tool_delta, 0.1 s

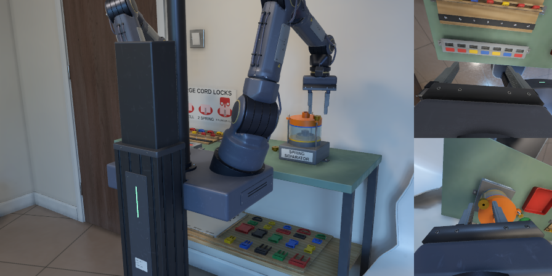R 385 251 1373, -1 100 0, -98 -1 22, 41. L -210 244 1686, 0 100 0, 81 0 -58, 110. Base. Camera 442, 0 24 97, 100 2 0

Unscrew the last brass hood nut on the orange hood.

R499501518501500504475 L500500500500500500500 B500500500
